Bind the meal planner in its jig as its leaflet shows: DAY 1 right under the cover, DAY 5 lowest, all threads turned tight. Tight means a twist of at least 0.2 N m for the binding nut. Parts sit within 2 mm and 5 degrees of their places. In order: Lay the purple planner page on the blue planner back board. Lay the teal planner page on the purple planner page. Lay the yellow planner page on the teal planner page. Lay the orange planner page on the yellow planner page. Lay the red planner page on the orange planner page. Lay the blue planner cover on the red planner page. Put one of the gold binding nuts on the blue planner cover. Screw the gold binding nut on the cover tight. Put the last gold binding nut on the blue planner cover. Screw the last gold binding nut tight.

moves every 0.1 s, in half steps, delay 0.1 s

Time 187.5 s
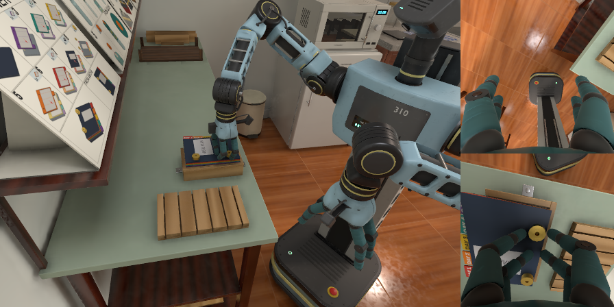C539 R504642425500600500540500408035t519474631i519525631m481517629r481482629e532554489 L562618333500600500435500576112t519566631i519434631m481434631r481566631e635581319

R504498499500482500500r500495502
R509496492500440500500m500504501r500497501
R512494487500396500500
R517494486500370500500
R519496489500362500500r500499500
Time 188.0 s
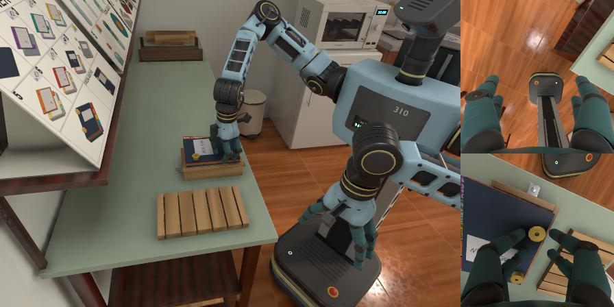C539 R505641424500600500571500430035t519475631i519526631m481525631r481476631e530556490 L562618333500600500435500576112t519566631i519434631m481434631r481566631e635581319

R523498493500360500500
R524498498500358500500e490526513
R525498502500358500500e491528518
R524498506498358501500
R522500510498358501500
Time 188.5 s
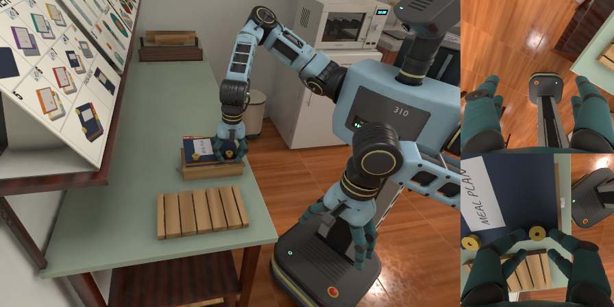C539 R510641423500600500597500526035t519475631i519526631m481525631r481475631e529561493 L562618333500600500435500576112t519566631i519434631m481434631r481566631e635581319

R520500514500360500500
R517500517500360500500
R512498521500360500500
R508498522500358500500e499530527
R504498523500358500500e499532527
